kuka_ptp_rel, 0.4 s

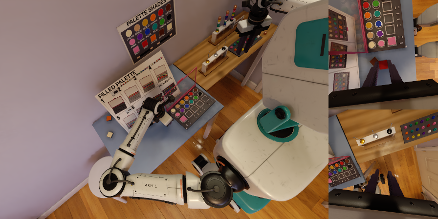R joints 120 67 -98 107 -73 105 -114, 400 -340 231, 0 0 -100, -41 -91 0, 30. L joints 87 53 -90 116 91 -79 -22, 413 174 67, 2 -18 -98, -99 -10 0, 31. Torso joints 275. Base. Camera 115 289 857, 41 -16 -90, -60 -79 -13

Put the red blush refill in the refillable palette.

R: PTP_REL {A1 0.28, A2 -0.20, A3 0.16, A4 -0.32, A5 0.25, A6 0.39, A7 -0.03}
L: PTP_REL {A1 1.48, A2 -17.35, A3 -2.41, A4 -0.11, A5 -3.02, A6 0.31, A7 17.61}
L: GRIP(26.2)
SET_torso({t1 -3.2})
